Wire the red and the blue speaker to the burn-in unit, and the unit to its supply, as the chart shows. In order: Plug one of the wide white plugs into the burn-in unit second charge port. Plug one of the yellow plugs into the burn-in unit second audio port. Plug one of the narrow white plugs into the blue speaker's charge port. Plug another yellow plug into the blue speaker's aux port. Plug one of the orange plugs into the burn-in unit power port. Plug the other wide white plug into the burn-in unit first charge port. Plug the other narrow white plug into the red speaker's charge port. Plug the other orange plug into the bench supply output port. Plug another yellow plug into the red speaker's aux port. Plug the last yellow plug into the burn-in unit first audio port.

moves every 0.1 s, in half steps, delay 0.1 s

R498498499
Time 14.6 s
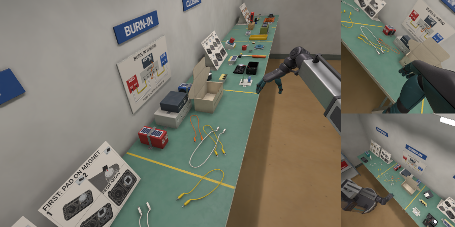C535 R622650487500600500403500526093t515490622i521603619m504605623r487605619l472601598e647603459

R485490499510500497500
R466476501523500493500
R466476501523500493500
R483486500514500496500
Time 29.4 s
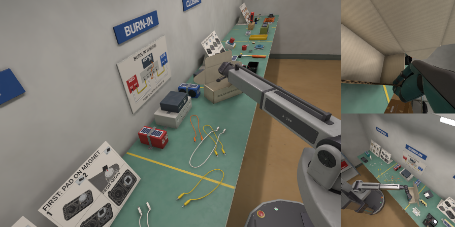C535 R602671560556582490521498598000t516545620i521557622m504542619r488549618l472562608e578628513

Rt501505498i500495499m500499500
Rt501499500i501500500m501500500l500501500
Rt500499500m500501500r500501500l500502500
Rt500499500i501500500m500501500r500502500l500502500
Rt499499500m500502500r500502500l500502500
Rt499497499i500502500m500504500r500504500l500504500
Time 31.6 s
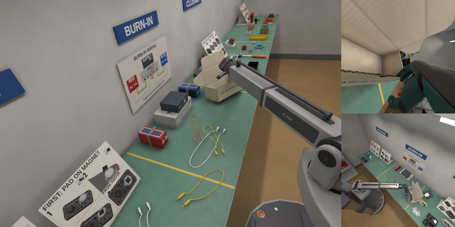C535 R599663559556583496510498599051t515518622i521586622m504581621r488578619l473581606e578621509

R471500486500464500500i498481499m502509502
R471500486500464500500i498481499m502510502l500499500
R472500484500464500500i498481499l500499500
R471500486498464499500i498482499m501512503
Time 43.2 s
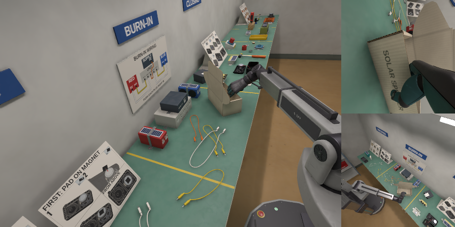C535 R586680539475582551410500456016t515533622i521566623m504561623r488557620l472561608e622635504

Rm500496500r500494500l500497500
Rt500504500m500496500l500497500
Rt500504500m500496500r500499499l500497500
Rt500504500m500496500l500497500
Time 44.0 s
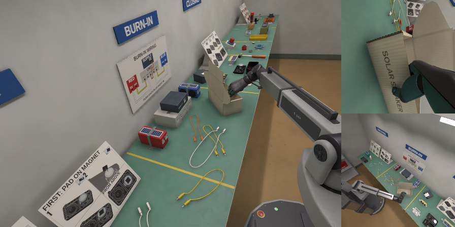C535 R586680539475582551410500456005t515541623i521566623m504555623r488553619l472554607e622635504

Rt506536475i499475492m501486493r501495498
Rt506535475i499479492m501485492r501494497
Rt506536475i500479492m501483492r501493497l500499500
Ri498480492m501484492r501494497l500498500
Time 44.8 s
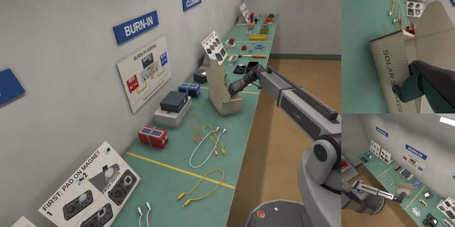C535 R586680539475582551410500456000t517544621i523557622m504553623r488550618l473554607e622635504

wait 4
R501492498500504500500
R505486498500510500500
R509488499500516500500
R511494499500524500500t503537474
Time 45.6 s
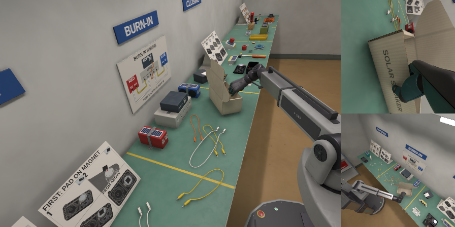C535 R587678539478582552408500461000t517544621i523557622m504553623r488550618l473554607e622634502

R513496498500530500500
R515498499500532500500
R515498499500532500500
R513498498500532500500
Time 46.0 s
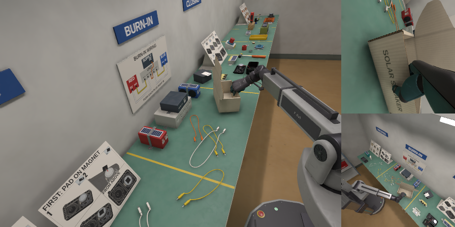C535 R591678539490583555402500482000t517544621i523557622m504553623r488550618l473554607e622633496

R511498499500534500500
R511498499500534500500
R511498499502532501500
R510498501502532501500t503536475i497479491m501484491
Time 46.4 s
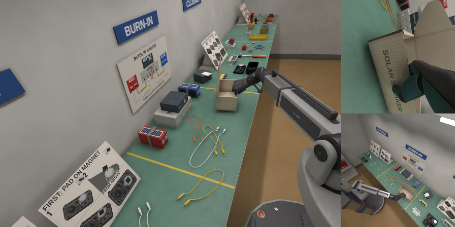C535 R595678540505583556400500510000t517544621i523557622m504553623r488550618l473554607e620633487

R508500503500532500500
R506498502500532500500
R506498502500534500500
R505498504501534498500
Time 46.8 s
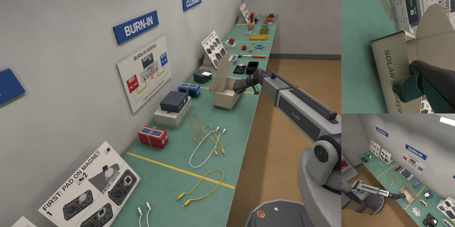C535 R597678540519583552406500534000t516544621i520557622m504553623r488550618l473554607e616633483

R502500505501532498500
R502498505502532501500
R502498505502534501500
R502498507500532500500t503536476r500498499
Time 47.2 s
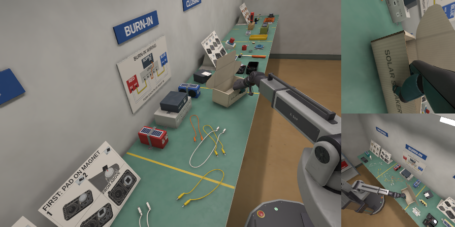C535 R599678541530583547415500553000t516544621i520557622m504553623r488550618l473553607e612633481

R499498508501532498500
R501498511501532498500
R499498510500532500500t502535476m502483490
R499498510500534500500
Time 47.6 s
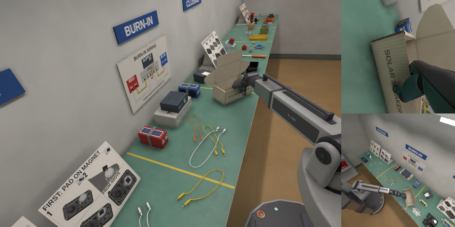C535 R600678543541583538431501572000t516544621i520558622m504553623r488550618l473553607e605633481

R500498513501534498500
R499500515501532498500
R499500516502532501500
R497498516502534501500
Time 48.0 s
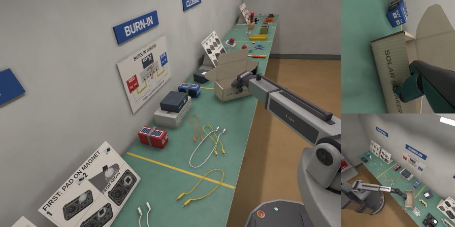C535 R601678546549583527451501587000t516544621i520558622m503553623r488550618l473553607e598633484

R498498518501534498500
R498498518501532498500
R497498520501532498500
R499498521500532500500
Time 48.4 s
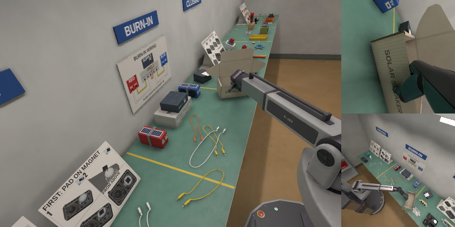C535 R601678549554583514474500597000t516544621i520558622m503553623r488550618l473553607e591633491

R499500523500532500500
R499500523501534498500
R498498525501532498500t501535476m502482489
R500498525501530498500
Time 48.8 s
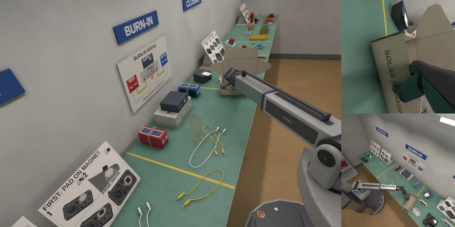C535 R602678554556583500499501600000t516544621i520558622m503553623r488550618l473553607e584633500

R501498522500528500500
R500500517500524500500
R498504512501516498500
R498510506501508498500
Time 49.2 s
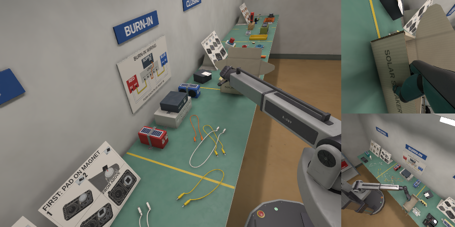C535 R602679558555583489519501598000t516544621i520558622m504553623r488550618l473554607e579633512

R499508502
Rt501534477
hold
hold
Rt499519490i500489496m501491495r500499500
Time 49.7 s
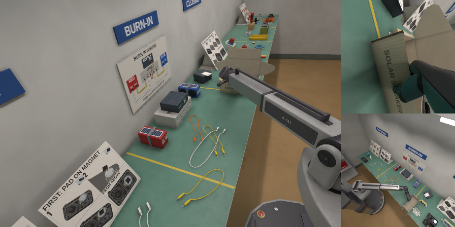C535 R602680559555583488520501598000t516544621i520558622m504553623r488550618l473554607e578635513

Rt500501500i500501500m500501500r500501500
Rt500499500l500501500
hold
Rt499500499i500501500m500500499r500501500l500502500
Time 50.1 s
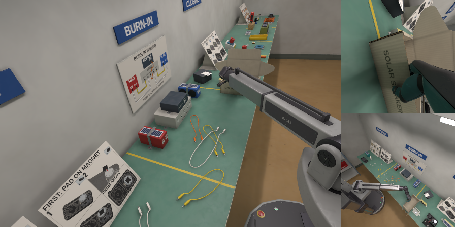C535 R602680559555583488520501598000t516542621i519560622m504555623r488552618l473554607e578635513

Rt499500499m500501499l500502500
Rt499495499i500505500m500505499r500505500l500505501
Rt499488500i500509501m500511500r500507500l500511501
Rt499485501i501513501m500512500r500511500l499513501
Rr500510501l499511500
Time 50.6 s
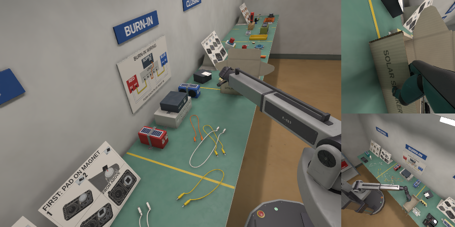C535 R602680559555583488520500598015t515534621i520566622m504563623r488558618l473562608e578635513

Rt500495501i501505500r500509501l500506500
Ri501500500
R498494499t500498500i501500500m500502500r500505500l501502500
R498486499i500499500
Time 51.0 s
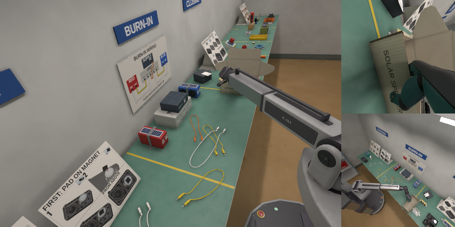C535 R602680559555583488520500598030t515527622i521573623m504569622r487568619l472571608e578634513

R496470499i500499500
R496454499i500498500l500501500
R498442499i500498500
R499434497i500498500
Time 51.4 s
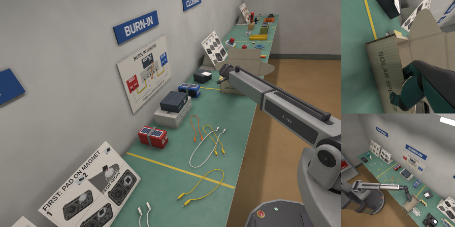C535 R602672559555583488520500598031t515525622i521572623m504570623r487571619l473572608e578626512

R499436497
R498444499
R498462499
R498482499
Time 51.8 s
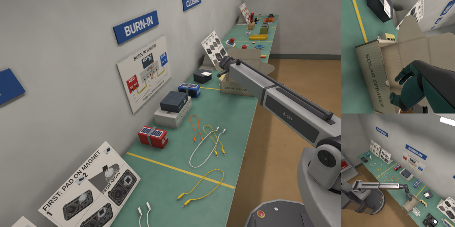C535 R602660559555583488520500598030t515525622i521570623m504570623r487571619l473572608e579617512

hold
hold
hold
R496496499
R496486499e500486500
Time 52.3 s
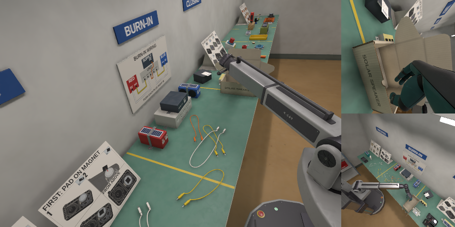C535 R602658559555583488520500598030t515525622i521570623m504570623r487571619l473572608e578616512

R498472499e500472500
R498460499e500460500
R498450499e500452500
R498444499e500446500
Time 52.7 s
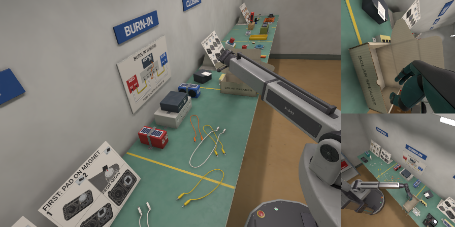C535 R602652559555583488520500598030t515525622i521570623m504570623r487571619l473572608e578611512

R498446499e502448501
R496454499e500454500
R496456499e501456498
R498458499e501458498
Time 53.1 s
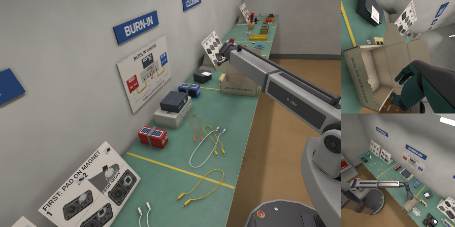C535 R602639559555583488520500598030t515525622i521570623m504570623r487571619l473572608e578597513

R499456497e502458501
R499456497e501456498
R496454499e499454497
R496458499e497460501
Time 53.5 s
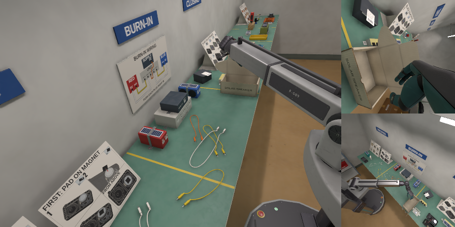C535 R602631559555583488520500598030t515525622i521570623m504570623r487571619l473572608e578590512

R496468499e500468500
R498484499e503482499
hold
hold
